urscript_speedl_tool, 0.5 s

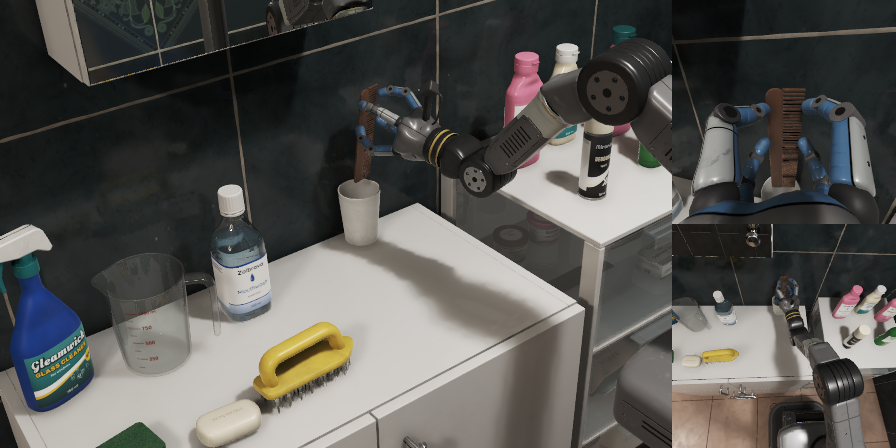R 23 588 1309, -72 -14 68, 42 70 58, 48, tips 0 -29 122, 34 0 123, 0 33 123, -32 0 122. Camera 838, -3 52 85, 100 6 0

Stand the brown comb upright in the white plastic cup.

speedl(in_tool([-0.031, 0.020, 0.004, 0.02, 0.01, -0.03]), a=5)
rq_move(187)
set_thumb([0.000, 0.000, 0.000])
set_index([0.000, 0.000, 0.000])
set_middle([0.000, 0.000, 0.000])
set_ring([0.000, 0.000, 0.000])
